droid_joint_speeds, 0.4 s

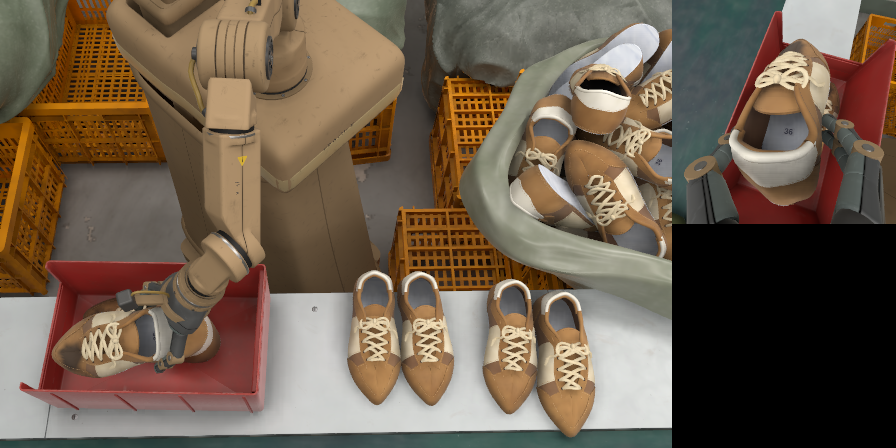R joints 49 52 86 138 -49 32, 234 -392 971, -28 -52 -81, -89 45 2, 75, tips 0 -46 122, 10 43 123, -10 44 123. Torso joints 530. Camera 600 -426 1879, -30 32 -90, 72 70 0

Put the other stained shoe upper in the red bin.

[0.18, 0.40, -0.52, 0.62, -0.04, -0.95, 0.43, 0.000, 0.000, 0.000, 0.000, 0.000, 0.000, 0.000, 0.000, 0.000, 0.000]
